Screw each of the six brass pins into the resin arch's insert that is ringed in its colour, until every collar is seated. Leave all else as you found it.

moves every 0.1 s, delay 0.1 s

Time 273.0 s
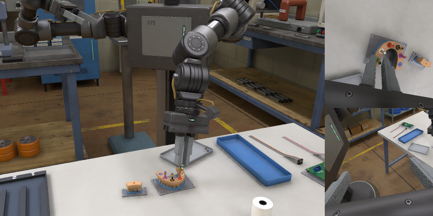C522 R435530553589542482484490402110e354546610 L512603429489594467418473450011e555520502

L500500500507444519500
L500500500506444519500
L501500500506444519500
L500500500506444520500
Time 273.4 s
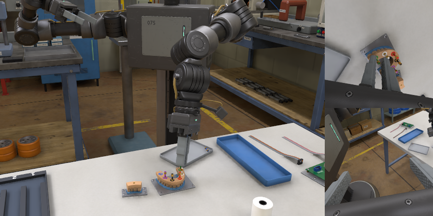C522 R435530553589542482484490402110e354546610 L512603429489594467483466408011e556524501

L500501501507445520500
L500500500507445519500
L500500500507445519500
L500499500506445519500
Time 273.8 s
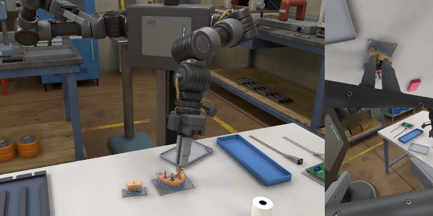C522 R435530553589542482484490402110e354546610 L512603429489594468558480421011e557529500

L500500500506445519500
L500500500507444519500
L500501501507444519500
L500500501507444519500
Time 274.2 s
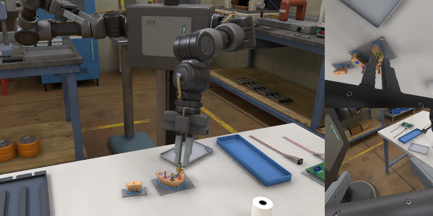C522 R435530553589542482485490402110e354546610 L512603429489594468598505481011e556533500

L500500500506444519500
L500499500506444520500
L500500500507444519500
L501500500507444519500
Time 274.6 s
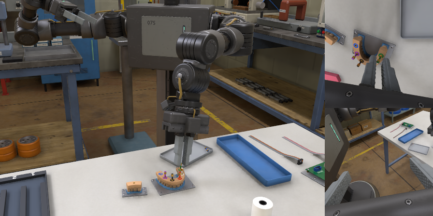C522 R435530553589542482485490402110e354546610 L512603429489594467585526545011e557536499

L499501501507445519500
L500500500506445519500
L501499500506444520500
L501500500506444520500
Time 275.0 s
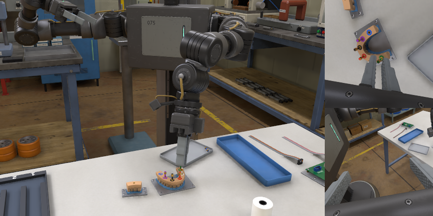C522 R435530553589542482484490402110e354546610 L512603429489594467514534593011e556540499

L500500500507444519500
L500500500507444519500
L499500500507445519500
L500500500506444520500
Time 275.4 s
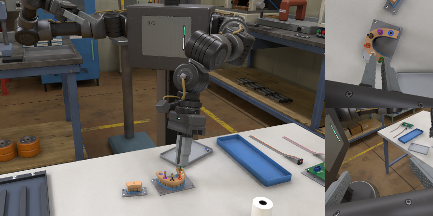C522 R435530553589542482484490402110e354546610 L512603429489594468440520577011e555542499

L500500500506444520500
L500501501507445519500
L500500500507445519500
L499499500507445519500
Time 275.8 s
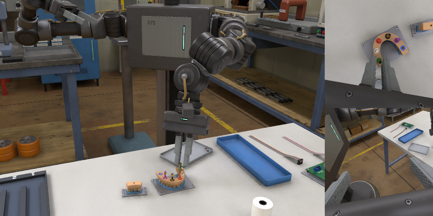C522 R435530553589542482485490402110e354546610 L512604429489594468401494515011e555545500

L500500500506444519500
L501500500506444520500
L501500500506447518497
L501500500504466512500
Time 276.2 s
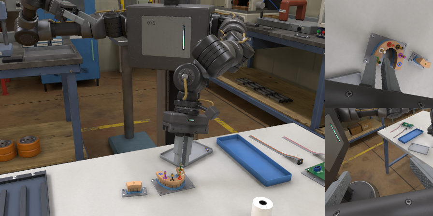C522 R435530553589542482484490402110e354546610 L512603429489594468416473452011e555547500

L499500501502486505497
hold
L500500500
hold
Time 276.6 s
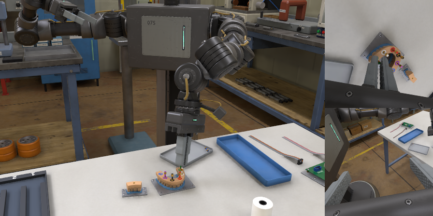C522 R435530553589542482485490402110e354546610 L512603429489594468438468429006e555547500

hold
hold
hold
L500500500497521493500
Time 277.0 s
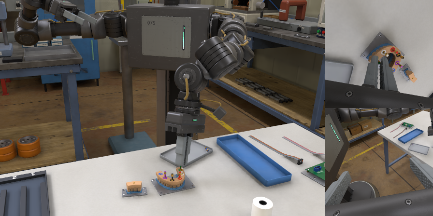C522 R435530553589542482485490402110e354546610 L512603429489594468437468429006e555547500

L500500500495542486500
L500500500493554481500
L500501500493555481500
L501501501493555481500
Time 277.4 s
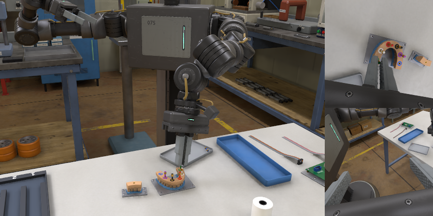C522 R435530553589542482484490402110e354546610 L512603429489594467403482482005e555546500

L501501501494555481506
L501501501494556480500
L501501501494555480500e498489500
L501501500494555480506
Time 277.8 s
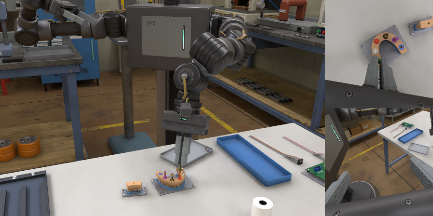C522 R435530553589542481484490402110e354546610 L512603429488594467416508553005e556544499

L502500500493555480500
L502500500493555480500
L502500500493556480500
L502500500493556480500
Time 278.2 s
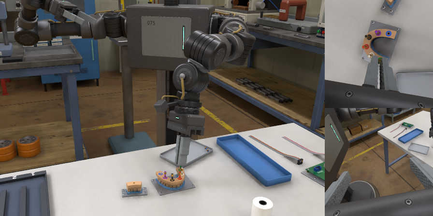C522 R435530553589542482485490402110e354546610 L512603429488594468469527591006e556541499

L502500499493555480500
L502500499493555480500
L502500499493555480500
L502500499493555481500
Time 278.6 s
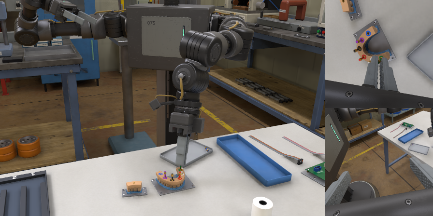C522 R435530553589542482485490402110e354546610 L512603429489594468554533578006e556538499

L501500499493555481500
L501500499493555481500
L501501499493556481500
L501501499493556481500
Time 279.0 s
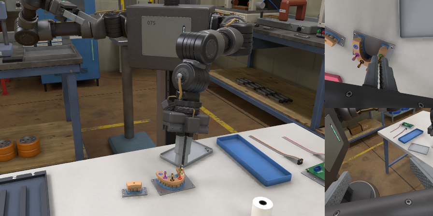C522 R435530553589542482485490402110e354546610 L512603429489594468595520526005e556536499

L501501499493556481500
L501501499493555481500
L501501500493555480500
L501500500493555480500
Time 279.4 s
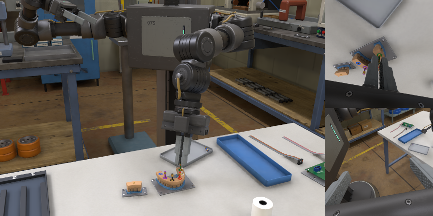C522 R435530553589542482484490402110e354546610 L512603429488594468588495453005e557533500

L501500499493556480500
L501500499493555481500
L501500499493555481500
L501500499493556480500
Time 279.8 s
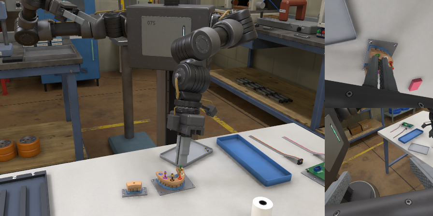C522 R435530553589542482484490402110e354546610 L512603429488594468520470407006e557527500

L501500499493556480500
L501501499493555481500
L500501499493555481500
L500501500493555481500
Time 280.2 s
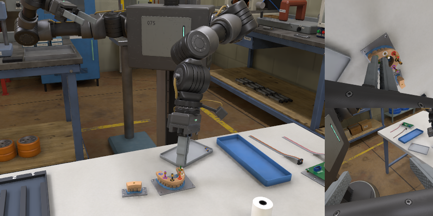C522 R435530553589542482484490402110e354546610 L512603429488594468453466418006e556524501

L500501500494552482510
L500501500496536487506
L501501500498518493500
hold
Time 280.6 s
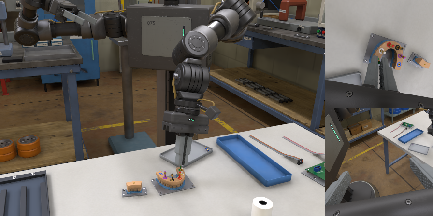C522 R435530553589542482485490402110e354546610 L512604429489594468410477463012e554519502

hold
hold
hold
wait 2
L499500500502479508500
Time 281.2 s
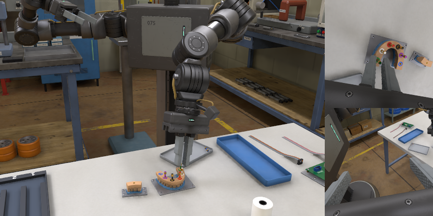C522 R435530553589542482485490402110e354546610 L512604429489594468410477464012e554519502

L499500500505458515500
L500500500506445519500
L501500500507444519500
L501500500507444519500
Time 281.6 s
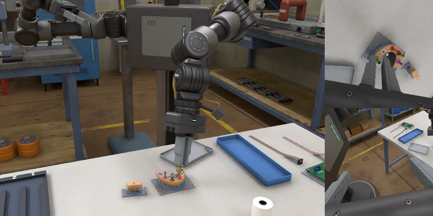C522 R435530553589542482484490402110e354546610 L512604429489594467438468428012e555522501

L500500500507445519500
L500500501506444520500
L500500500506444519500
L501500500506444519500
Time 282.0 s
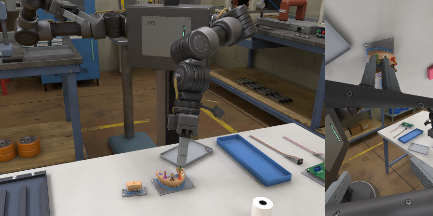C522 R435530553589542482484490402110e354546610 L512603429489594468512469406012e556527500

L500500500507444519500
L500500500507444520500
L500500500507444520500
L501500500506444519500
